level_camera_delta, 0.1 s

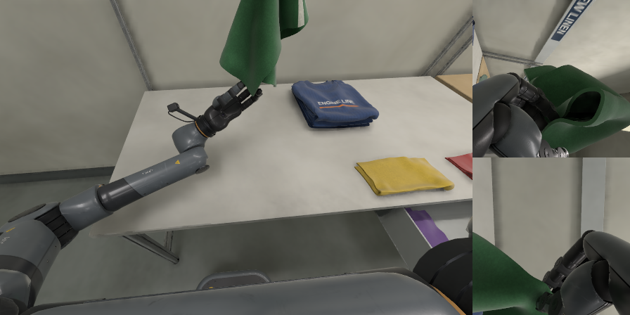R 52 18 435, 58 71 40, -56 -1 83, 2, tips 19 34 123, 24 54 126, 6 52 125, -13 48 121. L 19 219 385, 54 -80 -28, -61 -14 -78, 31, tips 16 -23 123, 26 -70 125, 6 -71 125, -15 -71 121. Base. Head -5 52. Camera 1365, 0 79 61, 100 0 0

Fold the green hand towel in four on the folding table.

R500500500500500500498t504541478i498470485m500488493r500501500 L503496499500500500501t500500500i500500500m500500500r500500500 B500500500
